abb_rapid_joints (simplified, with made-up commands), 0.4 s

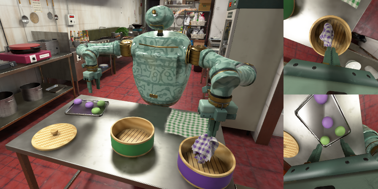R joints 91 72 -80 130 126 -113 5, 386 -303 145, 0 0 -100, -100 1 0, 60. L joints 93 52 -72 75 128 -127 88, 571 390 182, -1 0 -100, -36 93 1, 3. Torso joints 275. Base. Camera 1124 376 554, -82 -39 -42, -44 90 1
T_ROB_R: MoveAbsJ [91.4,72.1,-80.2,129.9,126.0,-113.3,5.4], v10, fine, tool0;
T_ROB_R: g_MoveTo 60.2;
T_ROB_L: MoveAbsJ [93.2,51.5,-71.6,75.0,127.6,-127.3,88.1], v10, fine, tool0;
T_ROB_L: g_MoveTo 2.8;
Set_torso [275.1];
Set_base [0.0,0.0,0.0];

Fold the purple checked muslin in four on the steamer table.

T_ROB_R: MoveAbsJ [91.4,72.1,-80.2,129.9,126.0,-113.3,5.3], v10, fine, tool0;
T_ROB_L: MoveAbsJ [95.4,50.8,-72.4,74.0,129.7,-129.4,89.6], v40, fine, tool0;
T_ROB_L: g_MoveTo 4.5;
Set_base [0.2,-0.1,0.0];
